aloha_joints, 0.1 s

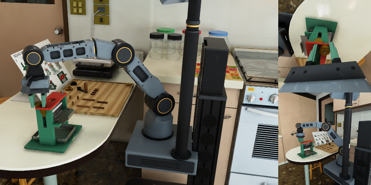R joints -33 31 63 0 86 104, 504 290 958, 0 0 -100, 95 33 0, 29. Torso joints 320. Base. Camera -53 1248 1436, 15 -91 -38, -98 -18 2
[-0.577, 0.544, 1.096, 0.004, 1.504, 1.815, 0.31, 0.320, 0.000, 0.000, 0.000]

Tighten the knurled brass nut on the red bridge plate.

[-0.577, 0.545, 1.095, 0.004, 1.504, 1.821, 0.42, 0.320, 0.000, 0.000, 0.000]
